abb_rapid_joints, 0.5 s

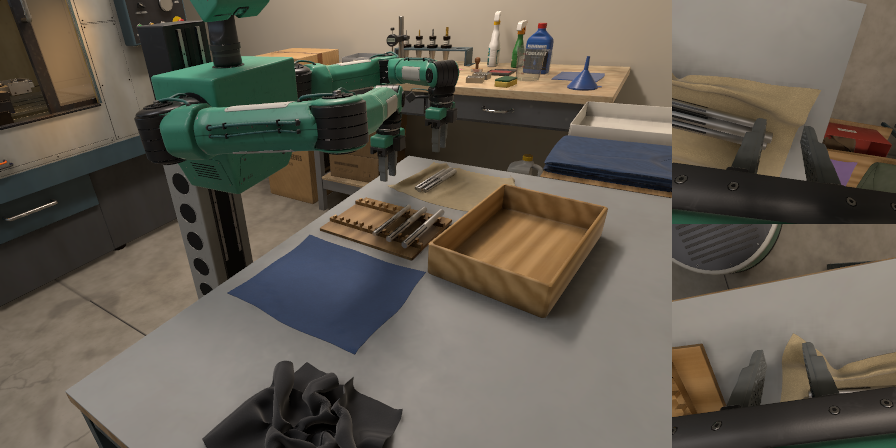R joints 95 -8 -95 95 -86 84 -71, 410 186 42, 1 -1 -100, 11 99 -1, 38. L joints 84 71 -78 117 90 -96 39, 497 375 74, 1 0 -100, 11 99 0, 36. Torso joints 497. Base. Camera 858 -877 514, -45 76 -48, 87 48 -6
T_ROB_R: MoveAbsJ [95.2,-7.5,-95.2,95.0,-85.7,84.5,-71.4], vmax, fine, tool0;
T_ROB_R: g_MoveTo 37.9;
T_ROB_L: MoveAbsJ [83.7,70.9,-78.1,116.6,90.2,-95.7,39.1], vmax, fine, tool0;
T_ROB_L: g_MoveTo 36.3;
Set_torso [497.3];
Set_base [0.0,0.0,0.0];

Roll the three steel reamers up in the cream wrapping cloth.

T_ROB_R: MoveAbsJ [94.8,-8.0,-95.5,93.6,-85.9,84.3,-72.3], vmax, fine, tool0;
T_ROB_L: MoveAbsJ [82.5,72.4,-78.4,117.7,89.5,-94.5,38.7], vmax, fine, tool0;
T_ROB_L: g_MoveTo 38.3;
Set_base [-0.1,0.2,0.0];
